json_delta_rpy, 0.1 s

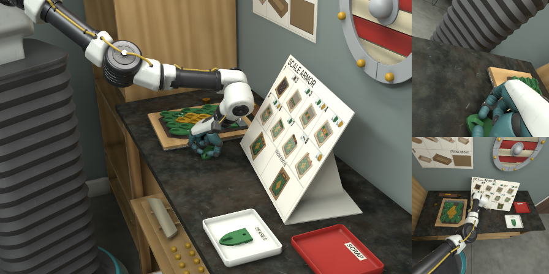R 273 -561 4, 10 8 -99, -30 95 4, 5, tips 18 31 107, 18 58 108, 6 45 63, -10 43 56, -22 42 51. Base. Camera -688 -1567 748, 62 65 -44, 71 -71 -4

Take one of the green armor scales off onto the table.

{"arm": {"position": {"x": 3.1, "y": 1.3, "z": 9.0}, "rotation": {"roll": -0.3, "pitch": 0.4, "yaw": -0.5}}}
